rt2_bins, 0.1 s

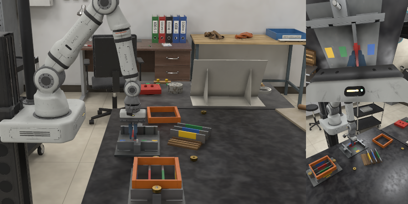R 412 5 38, 0 0 -100, -100 -2 0, 8. Base. Camera 543 -1612 719, -3 95 -31, 100 3 1

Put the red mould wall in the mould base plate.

0 128 128 127 128 128 128 200 128 128 128
